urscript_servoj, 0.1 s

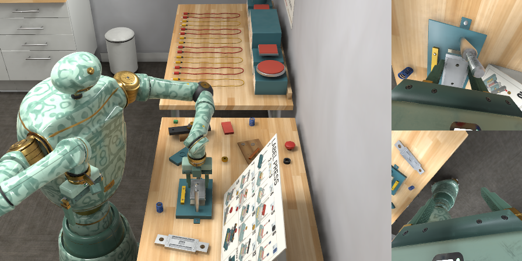R joints 126 64 -85 124 -114 137 -167, 359 -278 1143, 0 0 -100, 0 -100 0, 110. L joints 76 50 -83 118 105 -106 41, 418 209 865, 0 0 -100, 86 51 0, 56. Torso joints 299. Base. Camera 1171 -887 2147, -45 65 -61, 84 55 -3
servoj([2.1977, 1.1231, -1.4857, 2.1605, -1.9962, 2.3824, -2.9206]) # right
rq_move(0) # right
servoj([1.3267, 0.8795, -1.4498, 2.0592, 1.8401, -1.8417, 0.7222]) # left
rq_move(126) # left
set_torso([0.299])
set_base([0.000, 0.000, 0.0000])

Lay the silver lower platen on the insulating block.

servoj([2.1977, 1.1240, -1.4854, 2.1616, -1.9961, 2.3823, -2.9203]) # right
servoj([1.3200, 0.8815, -1.4497, 2.0606, 1.8319, -1.8360, 0.7183]) # left
rq_move(149) # left
set_base([0.000, 0.000, 0.0002])
